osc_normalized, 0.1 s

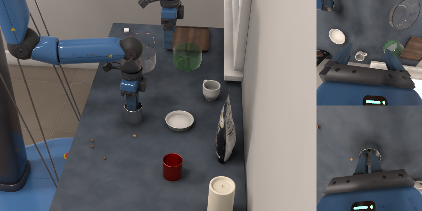R 431 -170 818, 0 0 -100, 16 99 0, 15. L 533 17 977, 0 0 -100, 0 100 0, 94. Camera 650 -1522 1882, -8 79 -61, 100 10 0

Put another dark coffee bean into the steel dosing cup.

[-0.021, -0.074, 0.072, 0.000, 0.001, -0.109, 0.68, 0.000, 0.000, 0.000, 0.000, 0.000, 0.000, -1.00]
